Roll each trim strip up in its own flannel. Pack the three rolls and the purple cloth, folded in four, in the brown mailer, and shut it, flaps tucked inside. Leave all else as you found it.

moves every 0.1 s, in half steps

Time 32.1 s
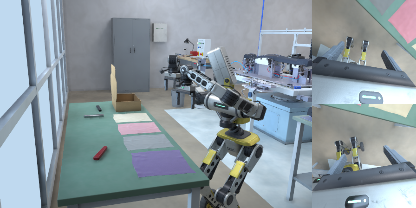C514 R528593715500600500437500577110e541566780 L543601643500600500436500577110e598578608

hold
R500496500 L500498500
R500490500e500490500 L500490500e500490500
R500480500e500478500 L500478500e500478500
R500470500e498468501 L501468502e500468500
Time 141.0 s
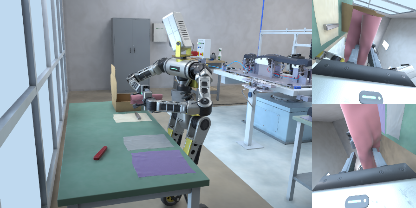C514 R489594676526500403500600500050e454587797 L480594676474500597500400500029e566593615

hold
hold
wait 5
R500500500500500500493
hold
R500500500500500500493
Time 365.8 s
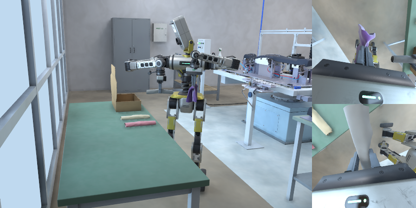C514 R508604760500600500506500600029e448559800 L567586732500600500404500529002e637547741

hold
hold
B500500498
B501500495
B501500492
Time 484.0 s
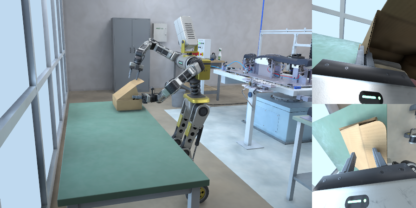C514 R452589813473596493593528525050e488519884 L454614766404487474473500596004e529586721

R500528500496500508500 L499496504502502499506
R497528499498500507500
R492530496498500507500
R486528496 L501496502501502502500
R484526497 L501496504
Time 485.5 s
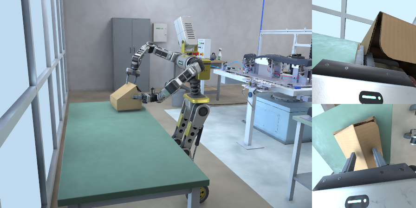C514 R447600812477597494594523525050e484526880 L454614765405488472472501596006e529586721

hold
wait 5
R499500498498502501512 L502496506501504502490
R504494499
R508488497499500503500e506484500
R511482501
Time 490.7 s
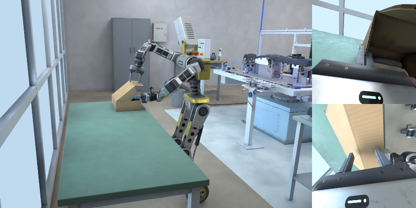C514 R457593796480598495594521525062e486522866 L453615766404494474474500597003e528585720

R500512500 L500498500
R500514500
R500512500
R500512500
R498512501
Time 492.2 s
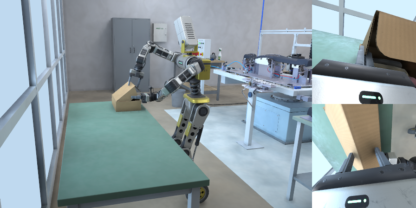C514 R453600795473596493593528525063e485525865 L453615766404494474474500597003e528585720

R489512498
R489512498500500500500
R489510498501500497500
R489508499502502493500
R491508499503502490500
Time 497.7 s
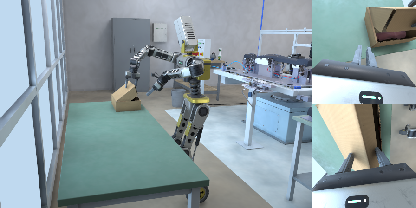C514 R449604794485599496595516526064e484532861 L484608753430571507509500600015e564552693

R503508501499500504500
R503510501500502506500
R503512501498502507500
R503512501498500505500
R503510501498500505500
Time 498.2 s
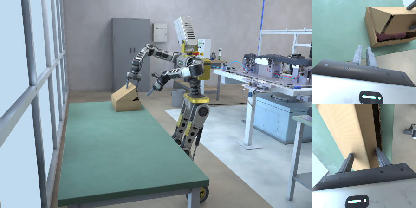C514 R450606794479598495594522525064e484531862 L484608753430571507509500600015e564552693

R503512501498500507500
R504512501498500507500
R504512501498500507500
R503512501498500507500
R503510501498500505500
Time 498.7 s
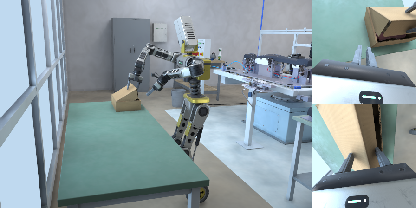C514 R451609794472596493592529525064e484530863 L484608753430571507509500600015e564552693

R503510501498500505500
R503512501498500507500
R503512501498500507500
R503512501498500507500
R503512501498500507500e504492494
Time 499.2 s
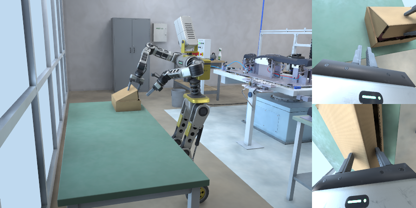C514 R452611795466593491590536524064e484529863 L484608753430571507509500600015e564552693

R503512501500500506500
R503512501500500506500
R501512502498500505500
R500512500498500505500
R500512500498502507500
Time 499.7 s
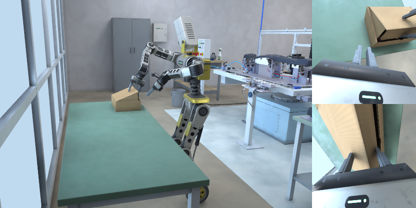C514 R453614795460591489588542524064e485527862 L484608753430571507509500600015e564552693

R500512500498502507500
R502510499498500507500
R500510500
R500508500499500504500
hold
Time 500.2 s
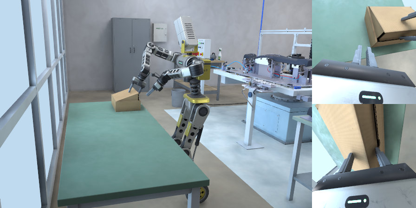C514 R454616795454588488585547523063e485527861 L484608753430571507509500600015e564552693

hold
R498502501
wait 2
R498502501501500497500
R500500500502500493500
R500500500503500490500
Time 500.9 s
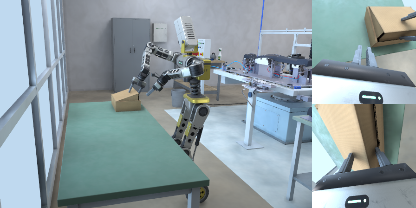C514 R454616795456589489586545523064e485527861 L484608753430571507509500600015e564552693

R500502500502500489500
R501502502502500487500
R501502502504500486500
R503504501504500486500
R502504499504500486500
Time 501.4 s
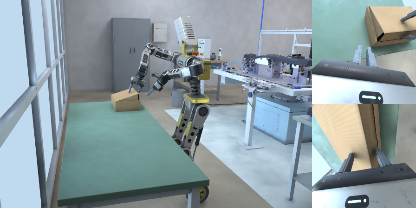C514 R454616795467594491591535524063e484530862 L484608753430571507509500600015e564552693

R502504499504500486500
R503506501504500486500
R503506501502500489500
R500504500502500493500
hold
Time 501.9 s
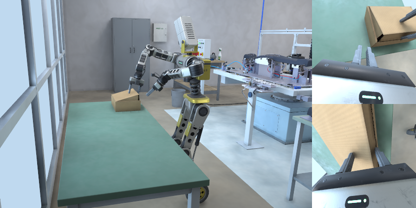C514 R454616795476597493594525525062e483532862 L484608753430571507509500600015e564552693

hold
R500500500500500500500
hold
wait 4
R500500500501500497500
R502502499502500493500
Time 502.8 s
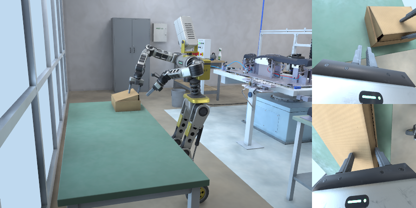C514 R454616795477597494594523525062e483533862 L484608753430571507509500600015e564552693

R502502499501500491500
R504504499502500489500
R504506499504500486500
R504508499504498486500
R504506499502498487500
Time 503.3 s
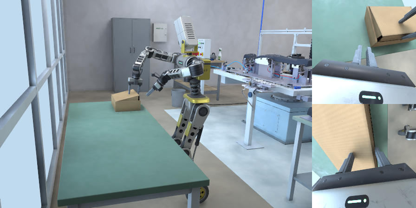C514 R455617795488599497596513526062e482536861 L484608753430571507509500600015e564552693

R503506501502500489500
R503508501504500488500
R503510501504500486500
R503508501504500486500
R503510501504500488500
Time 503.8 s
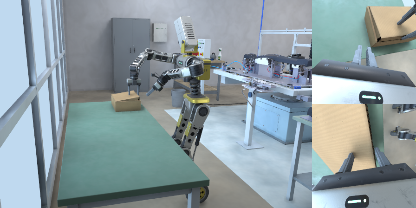C514 R455618795499600500597501526062e482540859 L484608753430571507509500600015e564552693

R503510501504500488500
R503510501502500489500
R503514501503500490500
R503514501502500493500
R502514499502500495500
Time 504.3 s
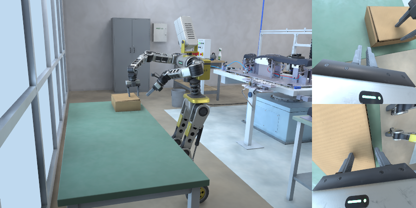C514 R456621795507600502596493526062e482544857 L484608753430571507509500600015e564552693

R500512500501500496500
R500512500
R500510500
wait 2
R502500499
R502498499
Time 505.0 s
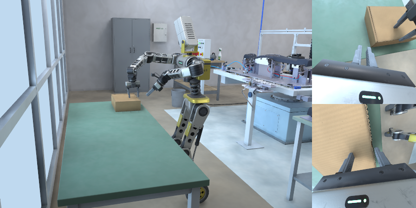C514 R456622795508600502596491526062e482546856 L484608753430571507509500600015e564552693

R500492500
R500488500
R498486501
R500486500
R500486500
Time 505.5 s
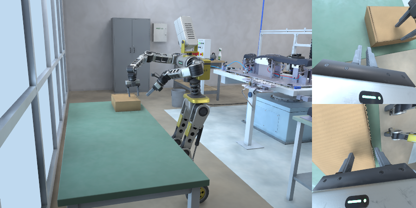C514 R456620795509600502596491526062e482545856 L484608753430571507509500600015e564552693

R500488500
R500490500
R500492500
hold
hold
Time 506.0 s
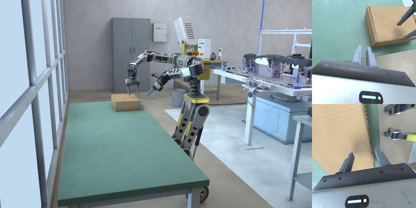C514 R456617795509600502596491526062e482543857 L484608753430571507509500600015e564552693

hold
R504492505501500502518 L501496497500500500540
R508480512499500504500 L502494493500500500540
R515466518498500507500 L501488489500500500540
R521458524497500510500 L502486487500500500518
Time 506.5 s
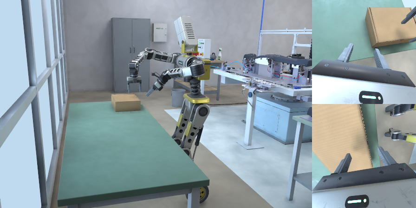C514 R458612798505600501596495526080e482539861 L484606751430571507509500600071e566552693

R522456526497500510500 L501484485
R522456526497500510500 L503484484
R521454524499500509500e512452536 L501484485
R519454525499500509500 L501486485
R519454525499500509500 L501486485
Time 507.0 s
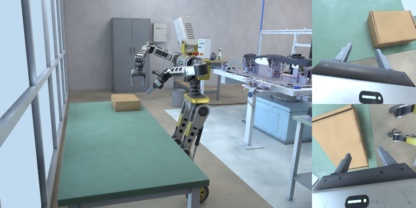C514 R464600805495600499596505526080e484526872 L484602747430571507509500600071e572551692

R520456527497500510500 L503484484
R522456526497500510500 L503484484
R521456524499500509500 L502484487
R517464518500500506500 L501488489
R511474513499500504500 L501492489
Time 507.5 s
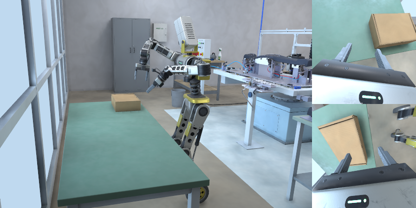C514 R469589811487599497596513526080e488518882 L485599744430571507509500600071e577551692

R505488509
R501496504
hold
hold
hold
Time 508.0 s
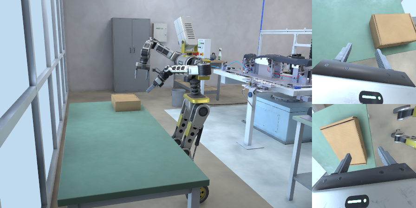C514 R469588812487599497596514526080e489517883 L485598743430571507509500600071e578551692

hold
hold
hold
hold
hold
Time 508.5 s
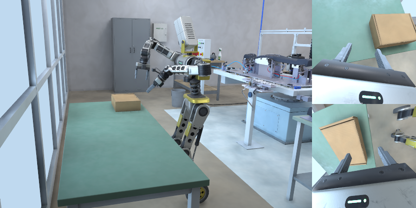C514 R469588812487599497596514526080e489517883 L485598743430571507509500600071e578551692

hold
hold
hold
hold
hold
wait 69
done
